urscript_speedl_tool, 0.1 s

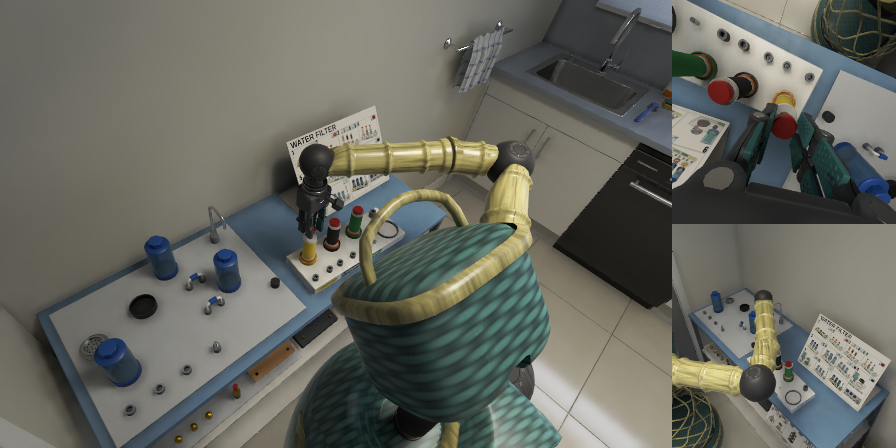R 20 799 719, 0 100 0, -68 0 -73, 29. Camera 986, 8 73 67, 99 -11 0

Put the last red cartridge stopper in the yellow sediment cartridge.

speedl(in_tool([0.000, -0.001, 0.048, 0.00, 0.00, 0.00]), a=5)
rq_move(221)
